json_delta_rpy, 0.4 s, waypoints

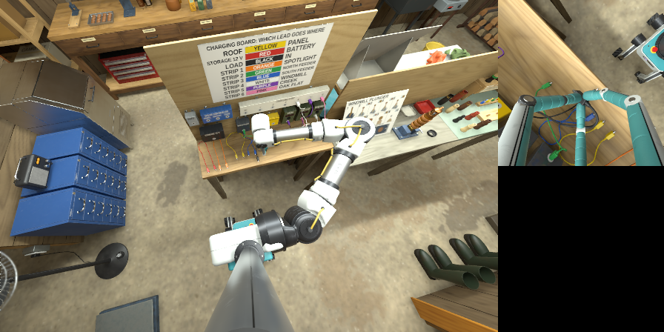R 468 -221 158, 6 -17 -98, -26 95 -18, 6, tips 0 -6 197, 9 5 198, -10 6 198. Base. Camera 38 -22 1048, 37 -9 -93, -24 -97 0

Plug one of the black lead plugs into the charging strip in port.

{"arm": {"position": {"x": 113.4, "y": 39.3, "z": 55.4}, "rotation": {"roll": -16.1, "pitch": -14.3, "yaw": 50.8}, "grip": 0.08, "thumb": {"thumb_x": 0.0, "thumb_y": 1.5, "thumb_z": -0.5}, "index": {"index_x": -28.0, "index_y": -5.1, "index_z": -12.0}, "middle": {"middle_x": 27.9, "middle_y": -5.2, "middle_z": -11.9}}, "base": {"forward": 0.0, "left": -0.7, "turn_left": 0.0}}
